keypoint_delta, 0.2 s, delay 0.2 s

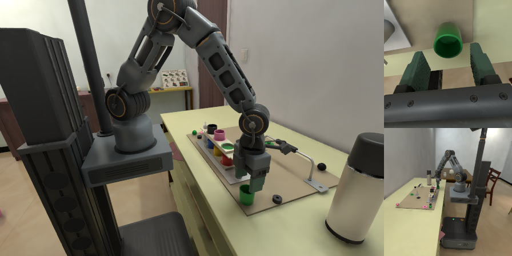R 154 337 414, 0 100 0, 31 0 -95, 60. Base. Camera 1181, -1 37 93, 100 4 0

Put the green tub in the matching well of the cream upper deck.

R501529501
